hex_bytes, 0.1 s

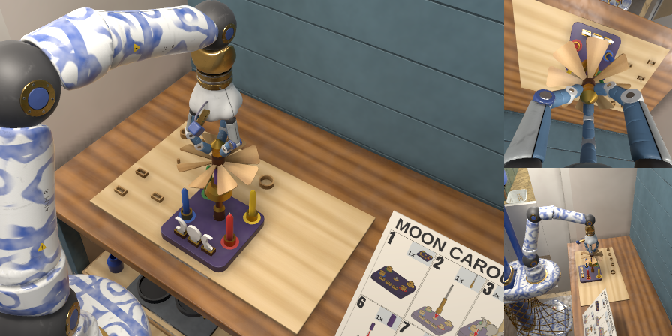R -44 674 707, 2 100 0, -67 1 74, 21, tips 0 -17 146, 17 9 146, -16 10 146. Camera 921, 2 72 69, 100 -3 0

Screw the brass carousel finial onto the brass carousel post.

800800800807806A9FF43800800800800800800800800800
